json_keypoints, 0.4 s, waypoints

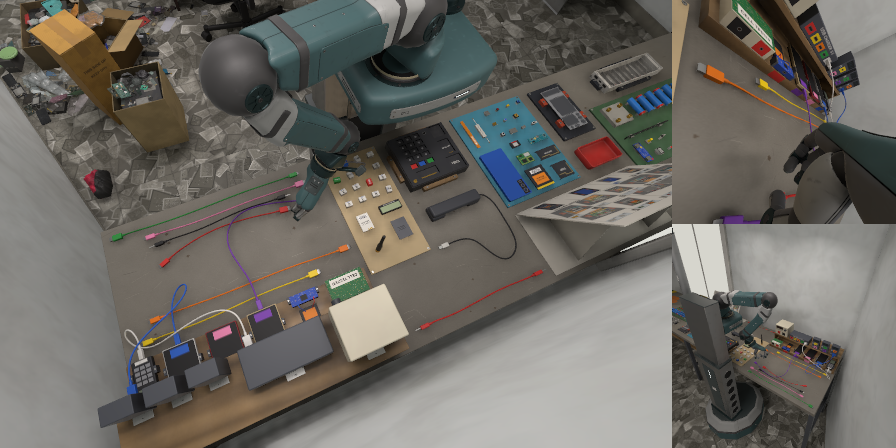R 130 -258 844, -25 -23 -94, 64 -77 1, 14, tips 17 26 107, 17 67 108, 6 43 74. Base. Camera 520 -355 1690, -33 18 -93, 40 92 3
{"arm": {"points": [160.6, -230.7, 956.9, 119.3, -244.7, 843.8, 141.3, -270.8, 844.2], "thumb": [17.2, 26.2, 106.8], "index": [17.1, 67.4, 107.9], "middle": [6.3, 43.4, 74.2]}, "base": [0.0, 0.0, 0.000]}

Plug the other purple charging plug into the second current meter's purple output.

{"arm": {"points": [144.6, -169.3, 911.9, 85.9, -225.3, 821.7, 114.7, -245.2, 822.1], "thumb": [17.0, 25.4, 106.8], "index": [16.7, 67.8, 107.8], "middle": [6.3, 43.3, 74.8]}, "base": [0.1, 0.0, 0.001]}
